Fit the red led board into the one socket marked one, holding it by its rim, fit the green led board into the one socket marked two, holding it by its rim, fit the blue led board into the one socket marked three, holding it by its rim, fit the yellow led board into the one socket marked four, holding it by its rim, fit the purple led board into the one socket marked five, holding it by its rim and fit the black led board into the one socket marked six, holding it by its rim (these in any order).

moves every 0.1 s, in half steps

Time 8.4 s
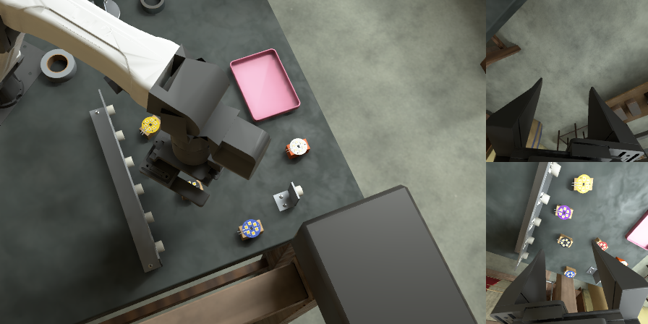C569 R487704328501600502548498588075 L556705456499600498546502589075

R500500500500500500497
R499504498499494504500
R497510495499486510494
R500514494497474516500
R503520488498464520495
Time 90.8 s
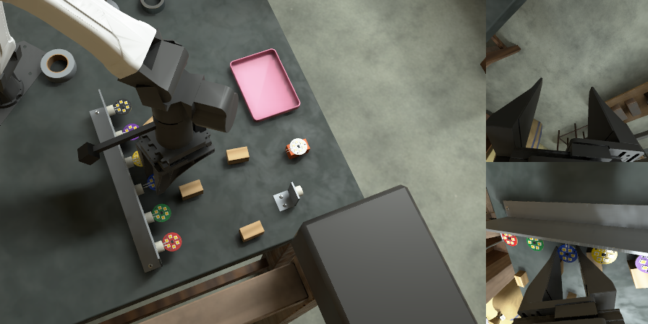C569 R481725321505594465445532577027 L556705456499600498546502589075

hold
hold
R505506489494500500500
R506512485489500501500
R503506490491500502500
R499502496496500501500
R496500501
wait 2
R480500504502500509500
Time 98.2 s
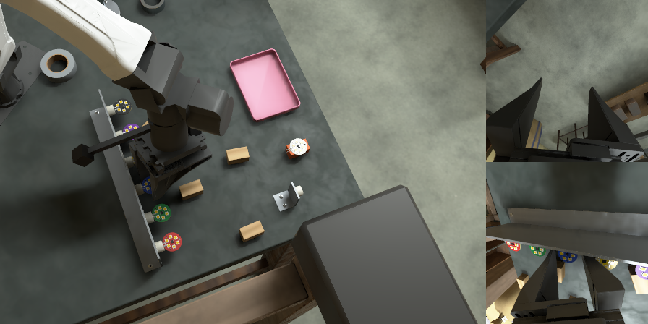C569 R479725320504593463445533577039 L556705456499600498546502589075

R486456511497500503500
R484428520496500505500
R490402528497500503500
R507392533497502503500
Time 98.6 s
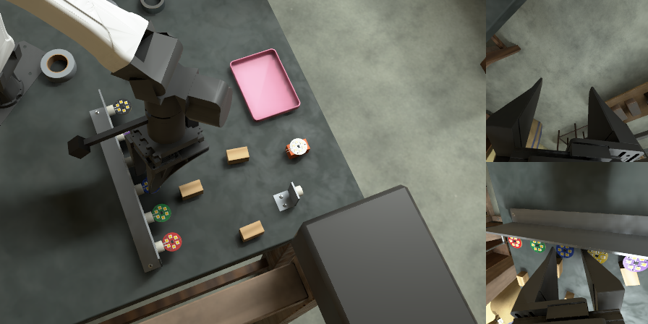C569 R478719322503593464443531576039 L556705456499600498546502589075

R519400533498502506500
R523416530
R519432527498504508500
R506456521497506510500
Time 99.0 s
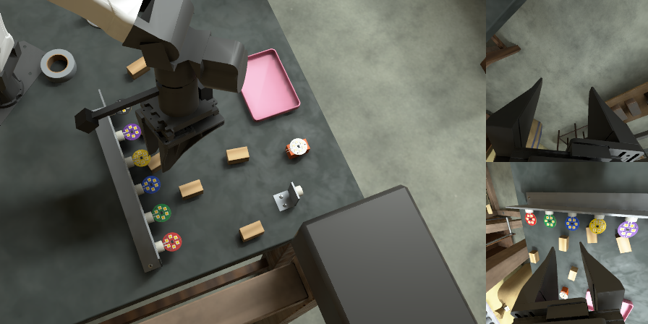C569 R484706326506593464444533576039 L556705456499600498546502589075

R496476513
R494488507498506508500
R500490500500502500500
hold
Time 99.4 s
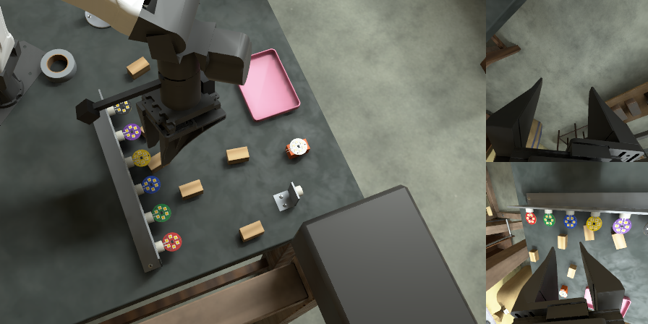C569 R483704328503593464444532577039 L556705456499600498546502589075

R507492498499500496500
hold
hold
hold
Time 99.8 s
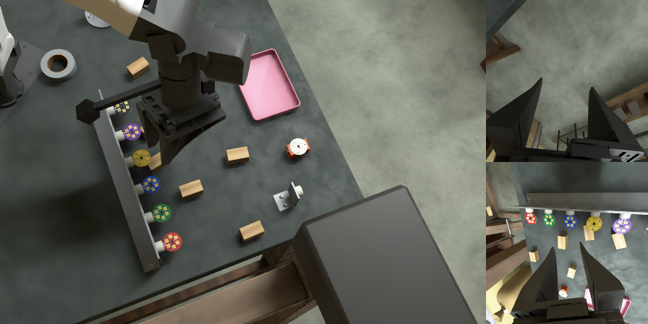C569 R483704327503593464444532577039 L556705456499600498546502589075

hold
hold
hold
hold
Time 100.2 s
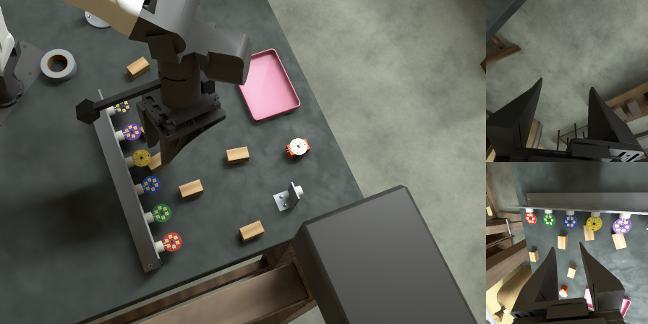C569 R483704327503593464444532577039 L556705456499600498546502589075

done
